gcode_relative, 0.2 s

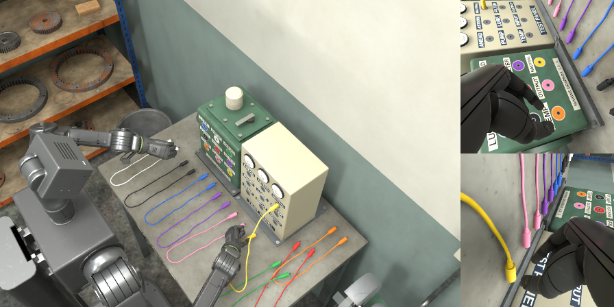R 510 -169 34, 79 -9 -60, 11 99 0, 9, tips 13 24 105, 13 55 105, 5 36 62, -8 33 55, -17 33 50. L 468 217 156, 69 28 -67, -38 93 0, 8, tips 13 -24 105, 13 -54 105, 5 -36 62, -8 -34 56, -18 -32 50. Base. Camera 74 -689 1464, 35 47 -81, 80 -60 -1

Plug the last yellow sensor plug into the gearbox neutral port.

T1 G91 G1 X2.4 Y0.0 Z-14.5 A0.2 B0.3 C0.0 S9.4
T2 G91 G1 X0.0 Y0.0 Z0.0 A0.0 B0.0 C0.0 S8.3
